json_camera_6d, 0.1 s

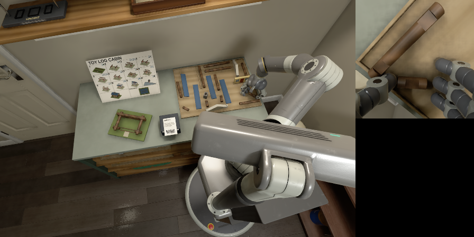R 496 -166 1279, 7 45 89, -77 -54 34, 55, tips 0 -40 176, 30 38 178, 0 38 178, -30 38 178. Base. Camera 1137, -7 -45 -89
{"arm": {"position": [0.496, -0.166, 1.279], "rotation": [-0.631, 0.711, -0.310, -0.772, -0.538, 0.337], "gripper": 0.055, "thumb": [0.000, -0.040, 0.176], "index": [0.030, 0.038, 0.178], "middle": [0.000, 0.038, 0.178], "ring": [-0.030, 0.038, 0.178]}, "base": [0.000, 0.000, 0.000]}

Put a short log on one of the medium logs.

{"arm": {"position": [0.496, -0.166, 1.279], "rotation": [-0.630, 0.712, -0.309, -0.773, -0.538, 0.337], "gripper": 0.050, "thumb": [0.000, -0.036, 0.176], "index": [0.030, 0.034, 0.178], "middle": [0.000, 0.034, 0.178], "ring": [-0.030, 0.034, 0.178]}, "base": [0.000, 0.000, 0.000]}
